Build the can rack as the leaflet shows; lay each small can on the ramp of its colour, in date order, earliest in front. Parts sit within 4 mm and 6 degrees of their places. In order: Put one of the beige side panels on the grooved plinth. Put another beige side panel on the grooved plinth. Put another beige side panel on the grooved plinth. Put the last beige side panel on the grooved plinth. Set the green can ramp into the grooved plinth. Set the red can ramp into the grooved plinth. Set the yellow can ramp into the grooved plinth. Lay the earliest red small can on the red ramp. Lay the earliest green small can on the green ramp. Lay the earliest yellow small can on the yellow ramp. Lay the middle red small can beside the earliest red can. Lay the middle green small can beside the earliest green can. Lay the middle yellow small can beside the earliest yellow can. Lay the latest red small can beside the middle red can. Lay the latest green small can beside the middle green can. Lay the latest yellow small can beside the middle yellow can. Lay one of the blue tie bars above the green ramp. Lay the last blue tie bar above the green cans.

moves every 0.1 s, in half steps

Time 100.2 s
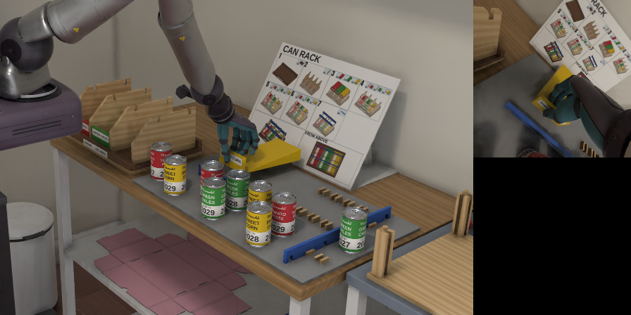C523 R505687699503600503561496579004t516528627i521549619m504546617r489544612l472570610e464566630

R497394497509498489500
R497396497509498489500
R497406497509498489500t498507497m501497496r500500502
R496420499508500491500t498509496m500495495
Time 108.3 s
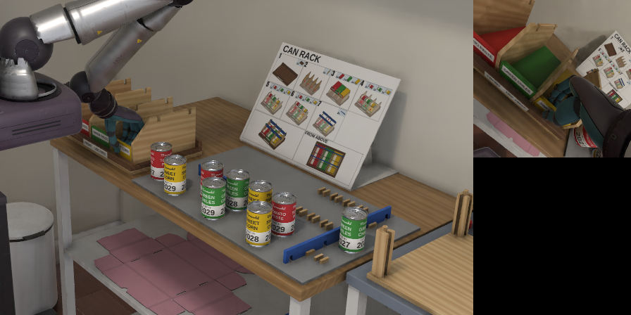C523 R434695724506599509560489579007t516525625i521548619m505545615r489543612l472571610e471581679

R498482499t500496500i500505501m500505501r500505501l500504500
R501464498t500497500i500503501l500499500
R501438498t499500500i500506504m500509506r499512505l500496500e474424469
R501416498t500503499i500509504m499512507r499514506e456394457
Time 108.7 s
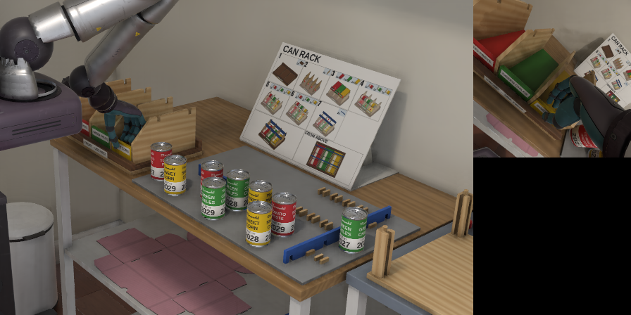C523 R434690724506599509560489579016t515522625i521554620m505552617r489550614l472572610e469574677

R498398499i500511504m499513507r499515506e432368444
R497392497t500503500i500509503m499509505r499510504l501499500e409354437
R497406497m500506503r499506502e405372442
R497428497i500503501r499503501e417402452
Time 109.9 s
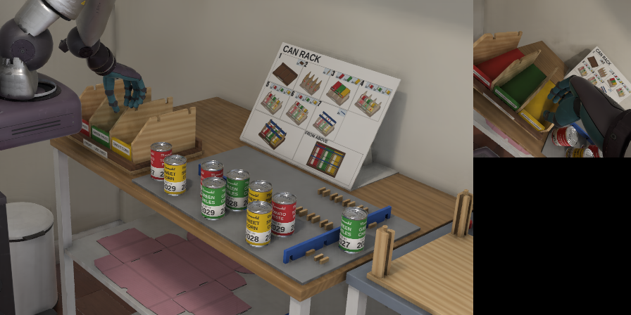C523 R434668724506599509560489579026t515526625i521567625m504567625r487568622l473570610e449544663

Rt500485502i501518503m500513502r501489493l501494498
Rt500472501i502530501m501526502r502477476l505479488
Rt500468498i502530498m502532500r502474457l507470470
Rt500476496i501520496m502526498r503486454l505477457
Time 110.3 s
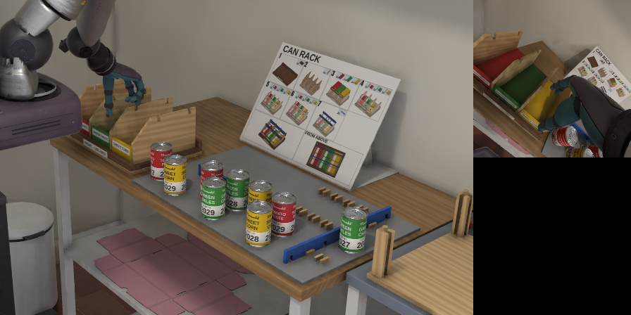C523 R434668724506599509560489579088t515496625i523600626m505597627r491540587l478542588e449544663

Rr502496473l503491467
Rr500500491
Rr500500498
R500500497500498500500t500510501i500494501m500494500r499501497l500501496
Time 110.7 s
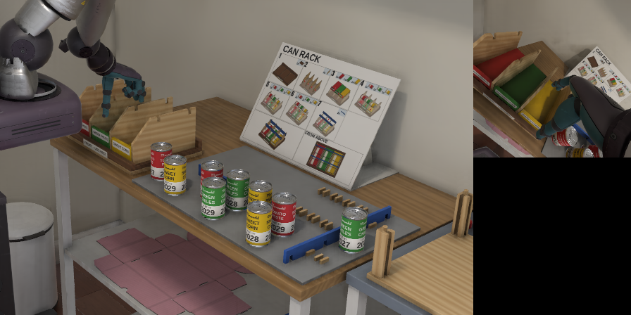C523 R434668724506599509560489579096t515488623i523605624m506606625r491540568l479538563e449544663

R508500491500488500500t500517502i500488501m500488500
R519498484497474500500t500515501i500487501m500488500
R532498472497456500500t500511500i500489500m500488500
R541498461494440500500t500504500i500496500m500495500
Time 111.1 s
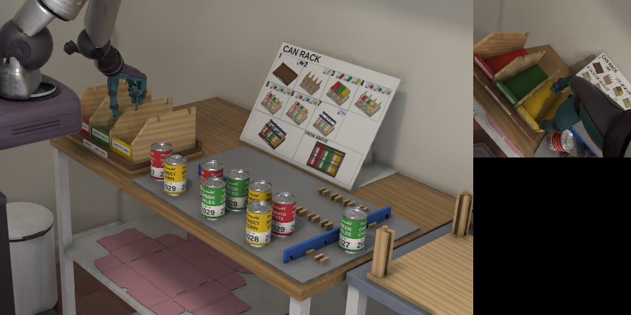C523 R437668721505600509545490589069t515506625i523589626m506590625r490540566l479539560e448543656

R548498454494430500500t500503500i500497500m500495500
R552498449493424499500t500502500i500501500m500499500
R553500448493424499500t500508500i500498500m500497500r500500499l500500499
R554500449493424499500t500501500i500497500r500499500l501500500
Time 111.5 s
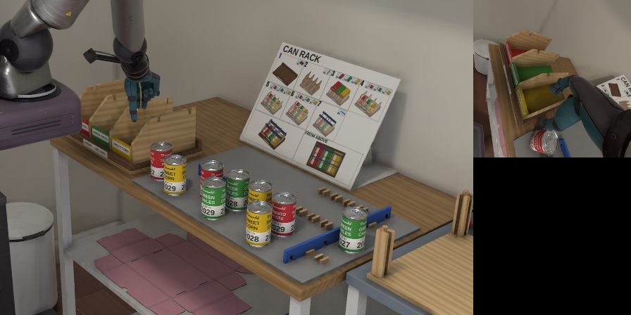C523 R446668713502600506503494600062t515511625i523588626m506588625r490540566l479539559e449547631

R554500449494424500500t500506500m500495500r500500499l500500499e523590375
R556498450496424499500t500496500m500499500r500500501l500500501e524590402
R553498451494424500500e526584433
R549502455494426500500e533574462
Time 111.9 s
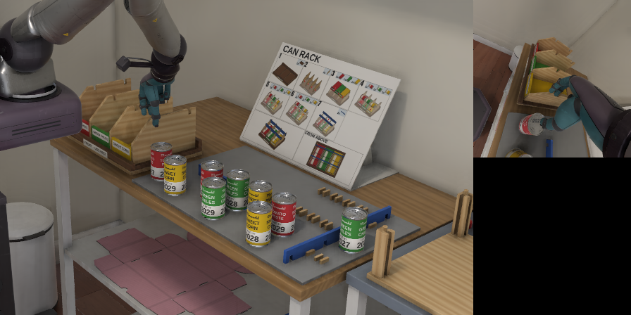C523 R455668704500600503458498591062t515509625i523586626m506586625r490540566l479539560e453562612

R541524461494436500500e542568488
R532546472494450500500e547564506
R517558483497468500500r500500499l500500499e541554514
R507554492e531540516
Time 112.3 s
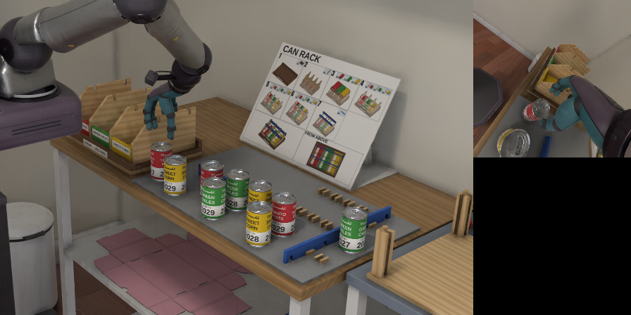C523 R461675700500600501435499576063t515508625i523586626m506586625r490540566l479539560e460574611

R500534497e516520512
Re508508507
hold
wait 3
R497498500
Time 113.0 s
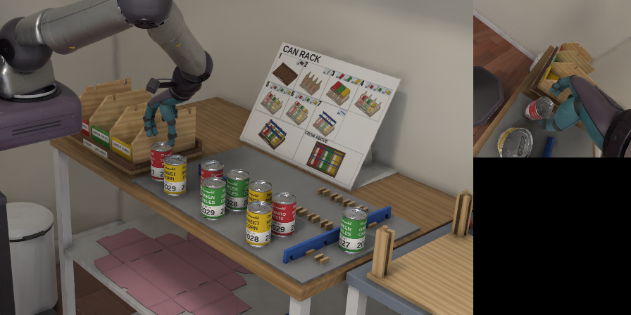C523 R461678699500600500434499575063t515508625i523586626m506586625r490540566l478539559e462576612

R496498502
hold
hold
hold
R497514500
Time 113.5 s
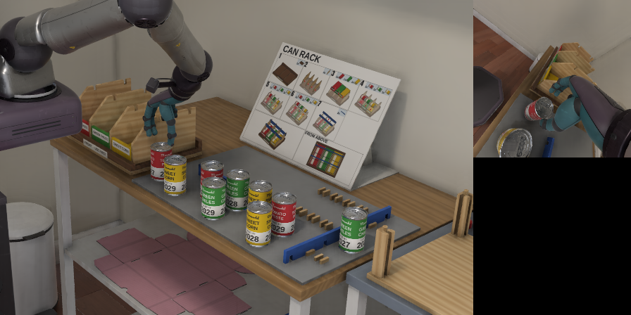C523 R461678700500600501434499575063t515508625i523586626m506586625r490540566l478539559e462576612

R497528500
R497544500
R499550502
R498550499
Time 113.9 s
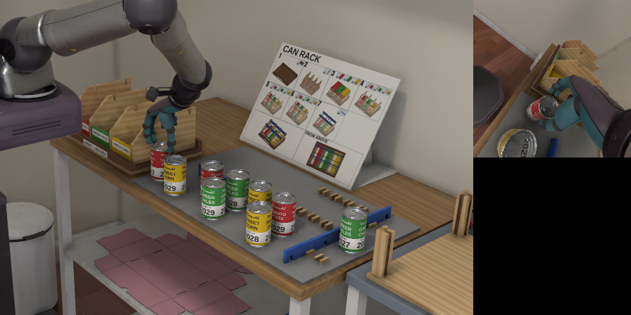C523 R460685700500600501434499575063t515508625i523586626m506586625r490540566l478539559e464580613

R498542499
R498526499
hold
R498502499498500499500
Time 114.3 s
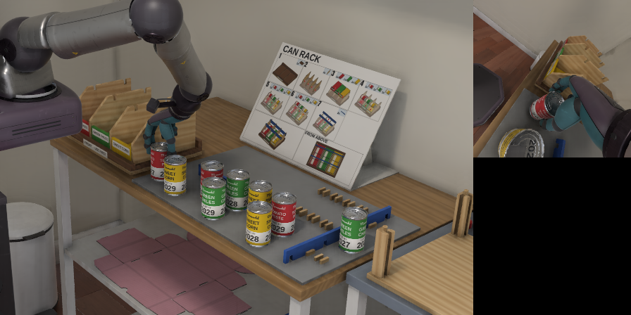C523 R461691700500600501434499575063t515508625i523586626m506586625r490540566l478539559e467584614

hold
hold
Rt500505500i500496500m500494500
Rt500511500i500490500m500488500
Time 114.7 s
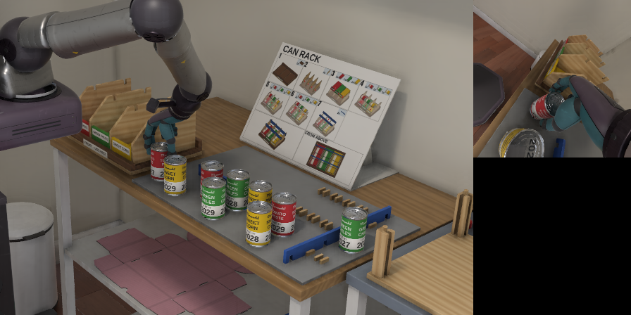C523 R461691700500600500434500575061t515508625i523585626m506585625r490540566l478539559e467583615

Rt500511500i500490500m500488500
Rt500510500i500488500m500489500
Rt500503499i500500499m500498499
Rt501510498i500498499m500496498r500500498l501500498
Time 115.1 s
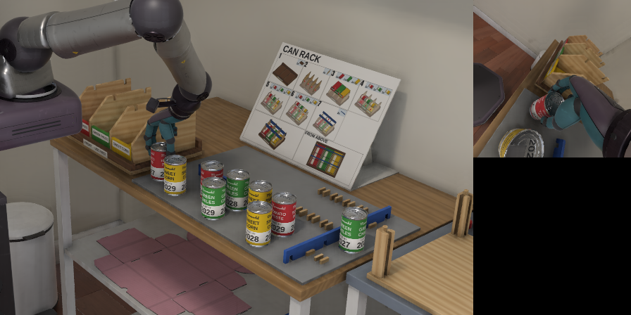C523 R461690700500600500434500575049t515513625i524577626m506577626r490540566l478539559e467583615

Rt501518497i499496499m500494497r500500497
Ri499494499m500492497r500500497l501501497
R497494500t501518498i499491499m500489498r500500497
R497478500r500500497l501500498
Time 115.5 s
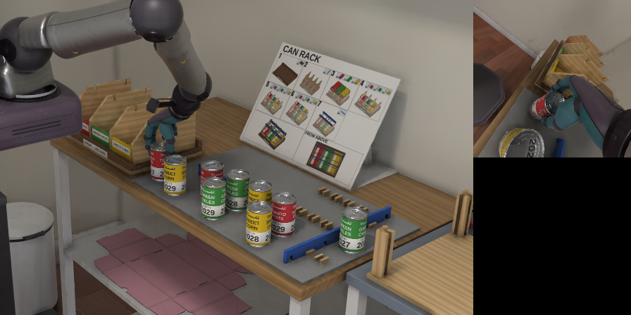C523 R461690700500600500434500575048t516515624i524578625m506577625r490540562l479540556e467583615

R499458502m500489498r500500497l500500498
R506432505504498498500t500518497r500500497l500500498
R521420513507494495500
R552438529515484489500r500501497l500501498e495506488
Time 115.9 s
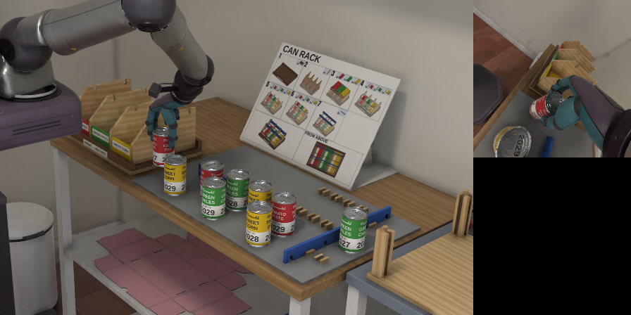C523 R463679701502600502432499574047t515514625i524577625m506577626r490540559l479540554e463578613

R583472545523476483500e518548497
R602500556531470479500e534580506
R611514561532468478500t501519497r499501499l500501499e539590515
R611518561534468476500
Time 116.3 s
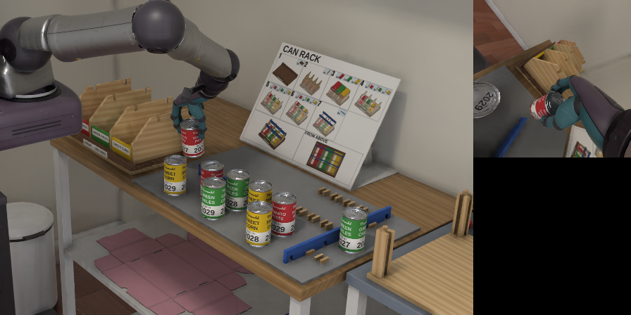C523 R481679712511597521420496560047t515515625i524577625m506577626r490541557l478541552e468589613

R610520563532468475500
R608522559533468473500r500502499l500500499
R600526552535470475500
R569540527541478474500
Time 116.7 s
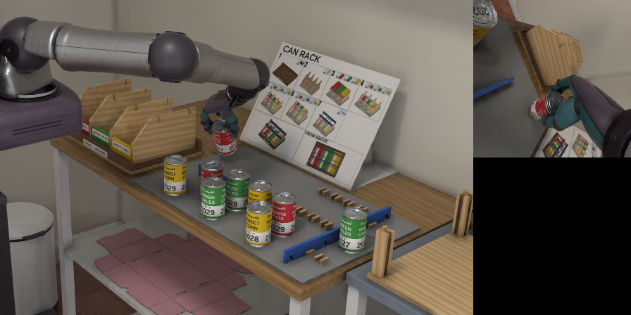C523 R500683722519588543410498543047t515515625i524577625m506577626r490543556l478542551e474605619

R534554500542488476500
R504552474526496485500
R487542463504498495500
R483536462482500506500
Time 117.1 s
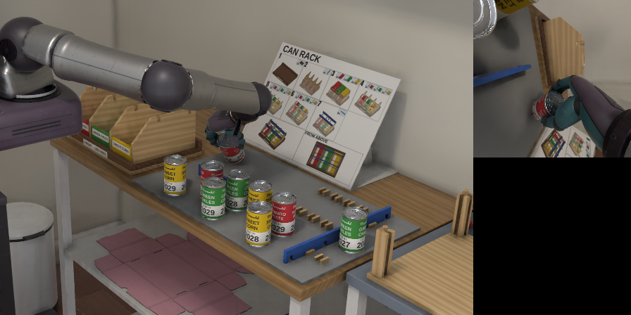C523 R502691719524580555408500540047t514515625i524577625m506577625r490543556l478541551e471618614

R482540463468500512500
R487542473459500517500
R490536484455500519500
R494520495449500522500e533464587
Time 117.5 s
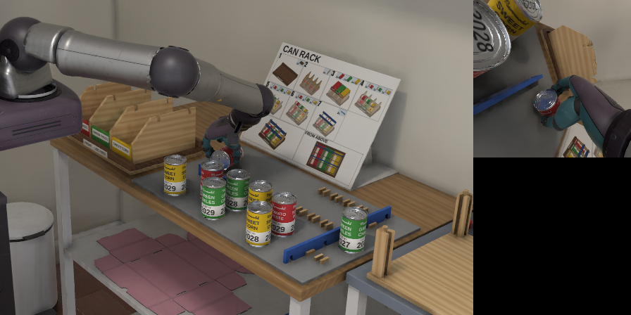C523 R499698714515592535408500540048t515514625i524577626m506577625r490543556l478541551e474613620

R497508503442500524500e535468609
R501498508438500526500
R504496511438500526500
R502496510446502522500
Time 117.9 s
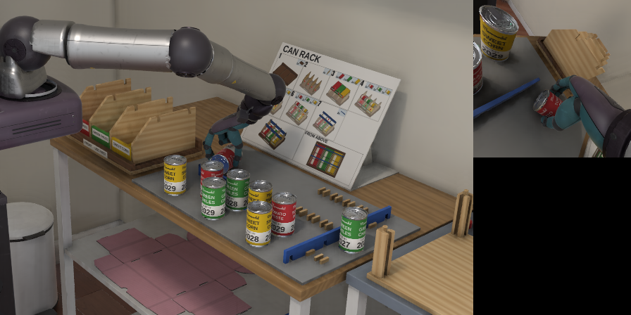C523 R499699714499600501408499540048t515514625i523578626m506577625r490543556l478541551e480608640

R501496508457500516500
R499496504474500509500
hold
hold
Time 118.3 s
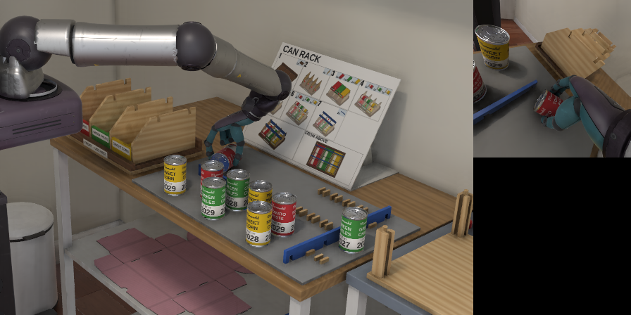C523 R499698714494599486408500540048t515514625i523578626m506577625r490543556l478541551e481608652

hold
hold
R498480499t502527494i499487498m499486496
R498456499t502530493i499486497m499485495
R498422499t503531493
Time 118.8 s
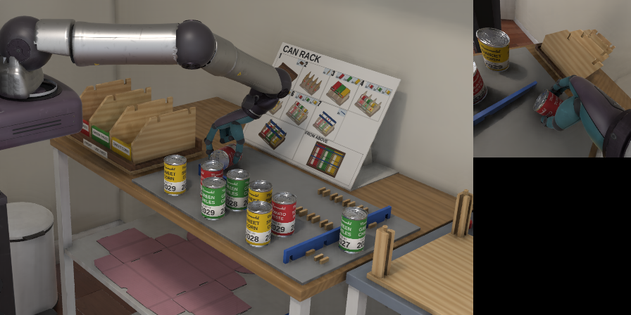C523 R499696714494599486408500540048t515514624i523577625m506577625r490543556l478541551e481606652

R498396499m500484496
R497376500
R492368503502498501500e489432488
R475370513500492503500e485436493
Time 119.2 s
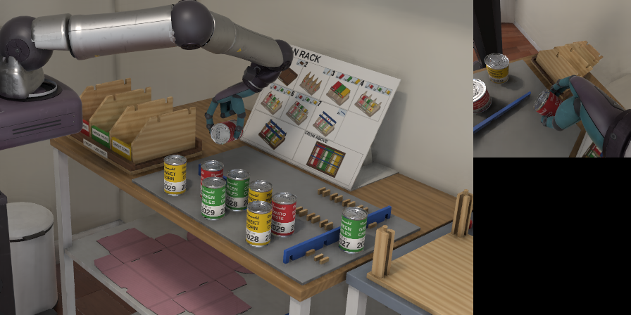C523 R499677714494599486408500540048t515514625i523577625m506577626r490543556l478541551e479595649

R454382523502484504500
R425410541502474507500
R403440554503466508500
R390470564505460510500
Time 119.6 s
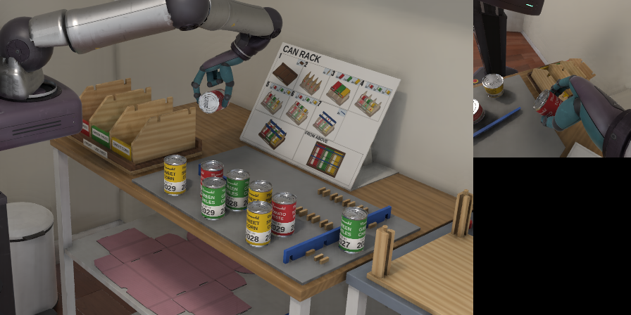C523 R489660720493599486404497527048t515514625i523577625m506577626r490543556l478541551e477586651

R383488565505458510500
R380498566505458510500e500510561
R380500566505458510500e499516568
R383502565505458510500
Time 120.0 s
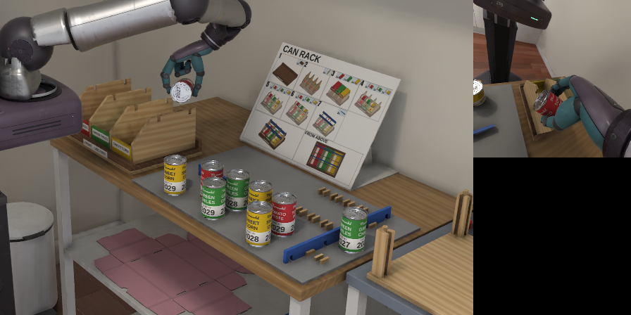C523 R468659732491599487400491502048t515514625i523577625m506577626r490543556l478541551e477586661

R383500565505456510500
R383502565505456510500
R380500566506458511500
R380502566506458511500
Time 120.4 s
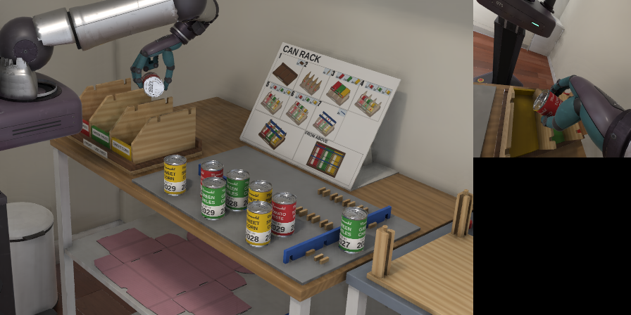C523 R448659744489598487404486476048t516514625i523577625m506577626r490543556l478541551e475589677

R381500564506458511500e471532604
R383502565505458510500
R383502565505458510500
R388500562506460508500
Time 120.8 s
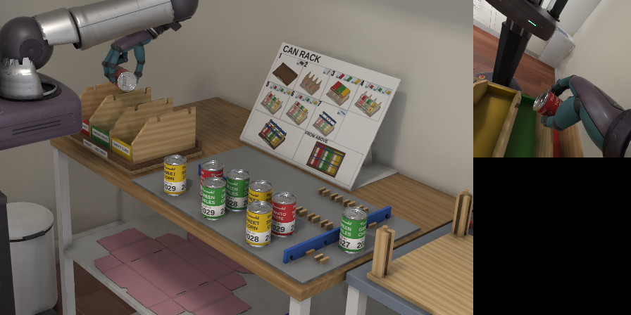C523 R428660756486598486414481452048t516514625i523577625m506577626r490543556l478541551e469593695

R396502556506462508500
R424510540505472507500
R452520525503482505500
R479518509
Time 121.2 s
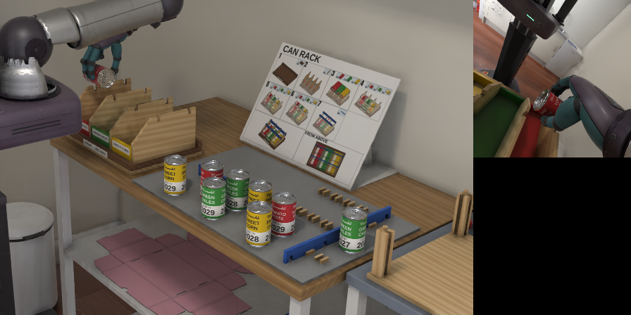C523 R413662764484598486426479436048t516514625i523577625m506577626r490543556l478541551e460597709

hold
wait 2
Rt501531493m499484495
hold
R501498496
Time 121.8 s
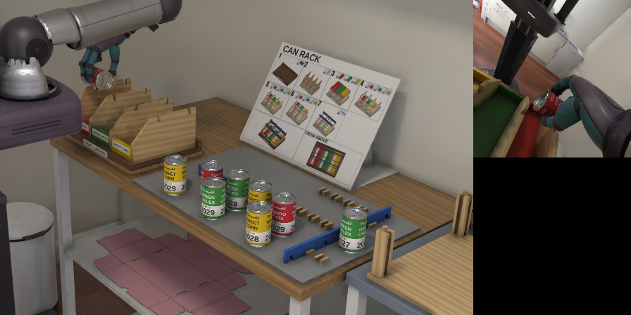C523 R412663765484598486426479436048t515514625i523577625m506577626r490543556l478541551e459598710

hold
hold
R501496496
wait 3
R498512496505498504500
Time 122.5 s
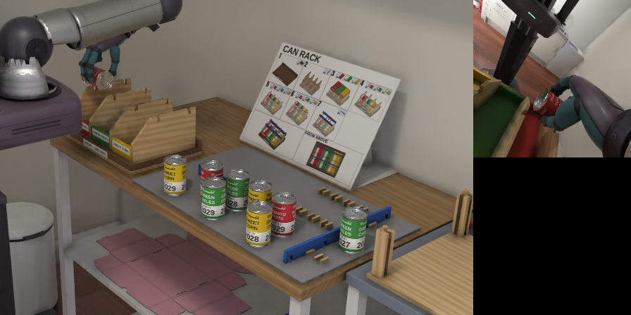C523 R412663764484598486426479436048t515514625i523577625m506577626r490543556l478541551e460598709

R498528493508496507500
R498550493508496507500
R500564494e504542501
R500572497e499546507
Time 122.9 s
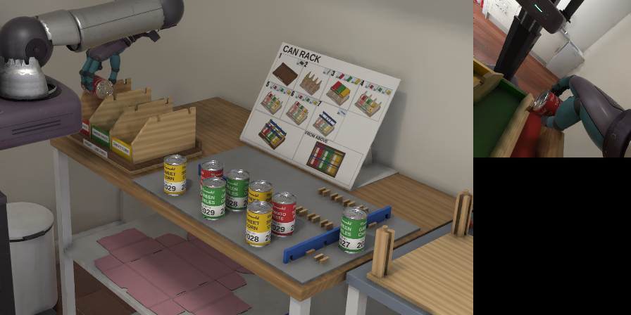C523 R412671764481598489428479434048t515514625i523577625m506577626r490543556l478541551e461602709

R498574499e495548512
R500572497
R500570497
R500558497
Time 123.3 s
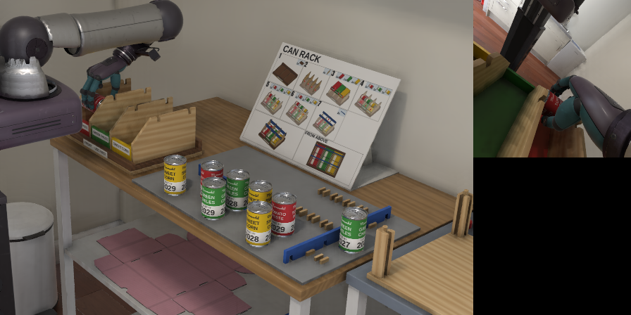C523 R412684764481598489429479433048t515514625i523577625m506577626r490543556l478541551e460610711

R500544497
R500532497
R500524497
R500514497
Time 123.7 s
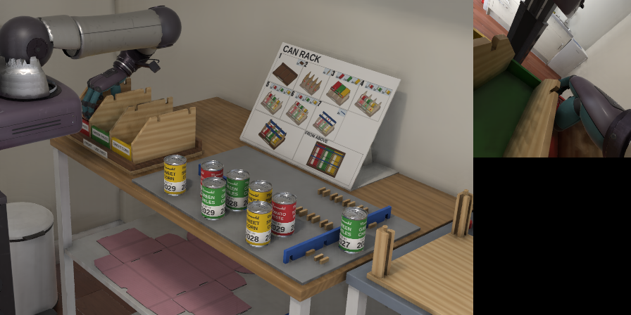C523 R412691764481598489429479433048t515514625i523577625m506577626r490543556l478541551e459614712

hold
hold
hold
Rt501524495i499490499m500488496
Rt500508499i500497500m500496499
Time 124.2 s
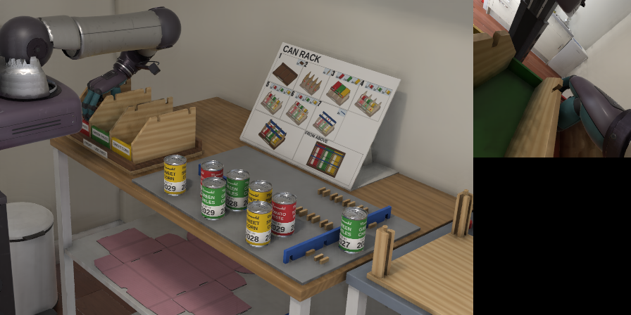C523 R412692764481598489428479433048t515514625i523577625m506577626r490543556l478541551e459614712

R500496497t500499500i500501500m500501500
R500492497t500497500i500503500m500503500
R498484496t500496500i500505500m500505500
R495478493t500493500i500509500m500509500r500498504l500499504
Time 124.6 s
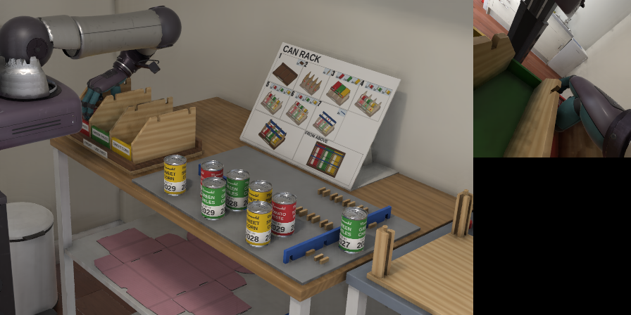C523 R412691764481598489429479433056t515510625i523582625m506581626r490543556l478541551e459614711

R491474489t500495500i500505500m500507500r500499503l500499503
R488470487t500498500m500503500r500498507l501498506
R489454488t500501500r500499504l501500503
R494434492r500500504l500500503e508470491
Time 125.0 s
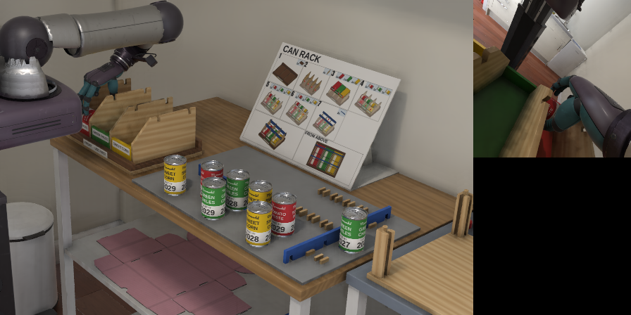C523 R410685762481598490429479433064t515507625i523586625m506586626r490541563l478540557e460610710

R500406494r500500502l500500502e509454487
R505390491500504500500r500500502e513444479
R524386476500516500500r500500502e530436450
R546400455499530502500r500500502l501500501e549442415
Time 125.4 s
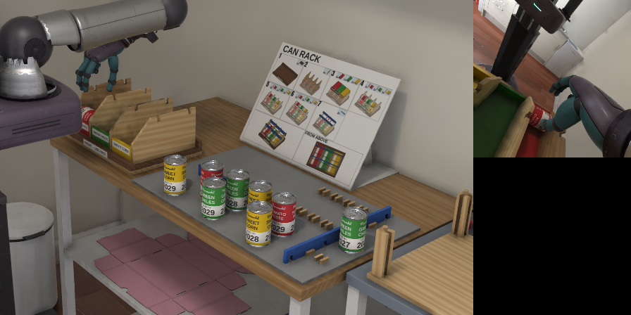C523 R412667760481598491425479437064t515507625i523586625m506586626r490541565l478540558e463601706

R573432431497546503500r500499501e566456377
R587464417497556503500
R597488409496562505500
R599496406496564505500
